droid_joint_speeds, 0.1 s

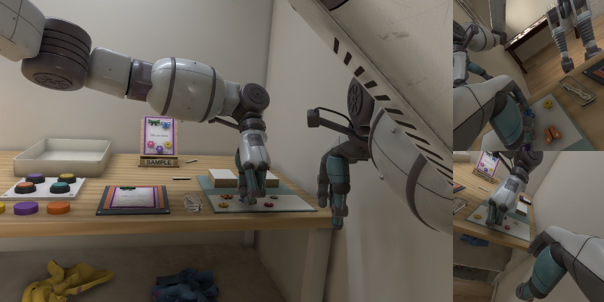R joints 6 44 12 124 43 -70 9, 536 -425 52, 1 0 -100, 99 12 1, 79, tips 22 8 153, 30 108 154, 6 108 154. L joints 87 -4 -84 55 104 -87 -100, 620 -248 10, -2 -1 -100, 90 43 -2, 7, tips 24 -37 133, 27 -75 135, 8 -55 82. Torso joints 496. Base. Camera -132 -341 279, 96 20 -20, 21 -97 7

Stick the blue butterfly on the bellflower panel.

[0.00, -0.01, -0.02, -0.01, -0.02, 0.00, 0.00, 0.33, 0.000, 0.000, 0.000, 0.000, 0.000, 0.000, 0.000, 0.000, 0.000, 0.08, 0.34, 0.06, 0.50, 0.08, -0.06, 0.19, 1.00, 0.000, 0.000, 0.000, 0.000, 0.000, 0.000, 0.000, 0.000, 0.000, 0.006, 0.000, 0.000, 0.00]
